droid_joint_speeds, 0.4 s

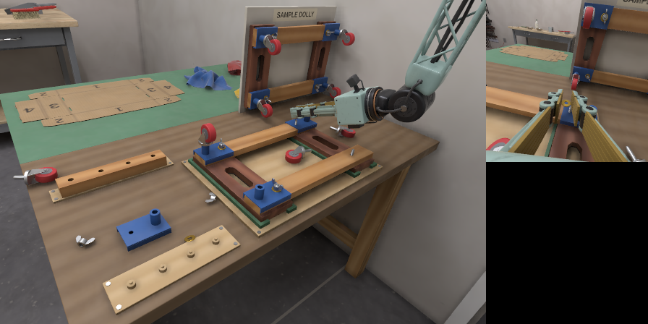R joints 30 59 110 139 58 8, 952 -322 913, 91 11 -41, 12 -99 0, 21. Torso joints 180. Base. Camera 358 417 1297, 64 -55 -54, -62 -78 7

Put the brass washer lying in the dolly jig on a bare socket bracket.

[-0.05, 0.02, 0.01, 0.28, -0.01, -0.05, 0.90, 0.000, 0.000, 0.000, 0.000]
